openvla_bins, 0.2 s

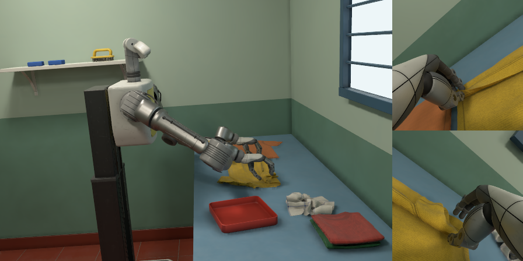R 331 213 1858, 49 85 20, 87 -48 -10, 42, tips 14 22 134, 25 80 136, 7 80 136, -12 81 131. L 344 147 2186, 48 85 19, -88 47 10, 0, tips 18 -45 132, 25 -60 135, 6 -60 135, -11 -55 131. Base. Camera 1482, -7 -97 -22

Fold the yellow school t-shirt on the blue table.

124 128 127 128 128 128 103 128 128 128 128 128 128 128 128 128 128 128 128 128 128 128 128 128 128 1 128 128 128 128 128 128 128 128 128 128 128 128 128 128 128
